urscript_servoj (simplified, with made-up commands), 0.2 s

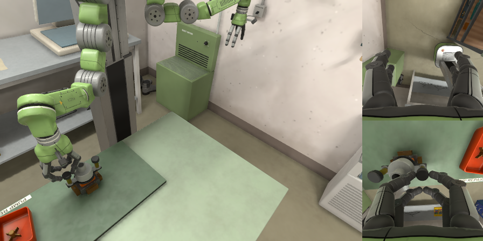R joints 65 12 10 93 115 154 155, 262 -581 121, 0 0 -100, -26 -96 0, 25, tips 19 -20 147, 18 21 147, -18 8 143, -18 -8 143. L joints 39 -8 90 36 107 163 157, 418 474 287, 0 0 -100, 0 -100 0, 126, tips 18 74 147, 18 -74 147, -18 -74 147, -18 74 147. Torso joints 816. Base. Camera 775 -781 745, -35 67 -65, 85 52 8
right: servoj([1.1291, 0.2160, 0.1695, 1.6222, 2.0003, 2.6875, 2.7096])
right: rq_move(205)
right: set_thumb([0.019, -0.020, 0.147])
right: set_index([0.018, 0.021, 0.147])
right: set_middle([-0.018, 0.008, 0.143])
right: set_ring([-0.018, -0.008, 0.143])
left: servoj([0.6881, -0.1347, 1.5702, 0.6205, 1.8590, 2.8479, 2.7408])
left: rq_move(0)
left: set_thumb([0.018, 0.074, 0.147])
left: set_index([0.018, -0.074, 0.147])
left: set_middle([-0.018, -0.074, 0.147])
left: set_ring([-0.018, 0.074, 0.147])
set_torso([0.816])
set_base([0.000, 0.000, 0.0000])

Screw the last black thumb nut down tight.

right: servoj([1.1374, 0.2082, 0.2271, 1.5586, 2.0361, 2.6447, 2.2535])
right: rq_move(187)
right: set_thumb([0.019, -0.025, 0.147])
right: set_index([0.018, 0.025, 0.147])
right: set_middle([-0.018, 0.018, 0.145])
right: set_ring([-0.018, -0.018, 0.145])
left: servoj([0.6876, -0.1337, 1.5693, 0.6202, 1.8588, 2.8478, 2.7413])
set_base([0.000, 0.000, 0.0001])
